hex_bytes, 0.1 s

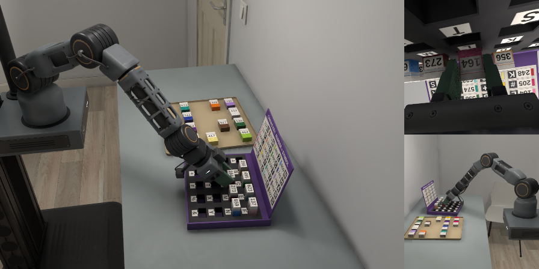R 81 743 813, 68 73 5, -8 0 100, 33. Base. Camera 804, 1 59 81, 100 -2 0

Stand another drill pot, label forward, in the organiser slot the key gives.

81B80081D800800800B01800800800
